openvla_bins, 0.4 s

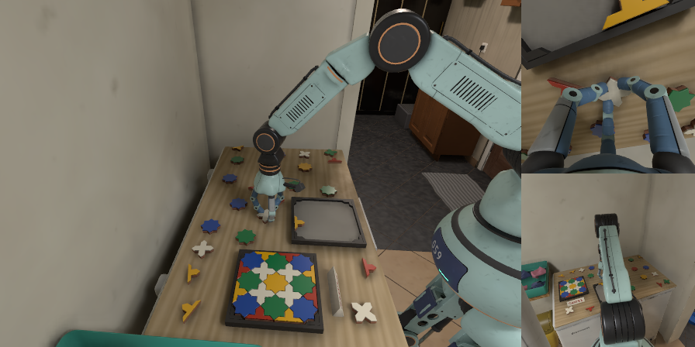R 27 119 881, 1 85 52, -80 32 -50, 22, tips 0 -9 146, 21 12 147, -22 12 147. Base. Camera 591, -1 -85 -52

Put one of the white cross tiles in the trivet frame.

128 125 126 128 128 128 13 128 128 128 128 128 128 128 128 128 128 128 128
